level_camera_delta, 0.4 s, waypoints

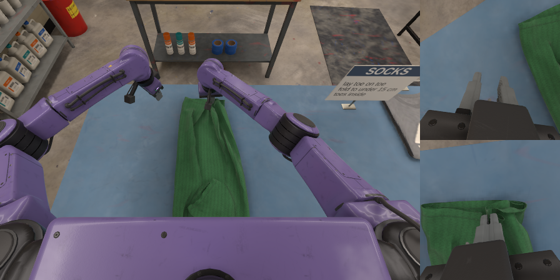R 4 651 533, 1 97 25, 100 -2 7, 3. L -216 565 493, -1 96 29, 78 19 -60, 30. Base. Head 0 63. Camera 1535, 0 89 45, 100 0 0

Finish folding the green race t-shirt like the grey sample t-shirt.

R473504502500500512497 L501500500500500500500 B500500500
